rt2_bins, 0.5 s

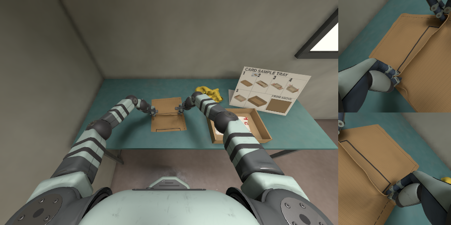R 620 -83 828, -27 14 -95, 96 15 -25, 0, tips 10 36 103, 18 38 104, 3 40 106, -10 38 102. L 598 114 827, -26 -14 -95, -96 14 24, 0, tips 14 -43 101, 18 -47 105, 5 -43 105, -11 -39 102. Base. Head 0 55. Camera 129 1 1548, 57 0 -82, 0 -100 0

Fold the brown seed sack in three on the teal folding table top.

0 127 127 127 128 129 128 255 128 128 128 128 128 128 128 128 128 128 128 128 128 128 128 128 128 128 254 128 128 128 128 128 128 128 128 128 128 128 128 128 128 128 128 128
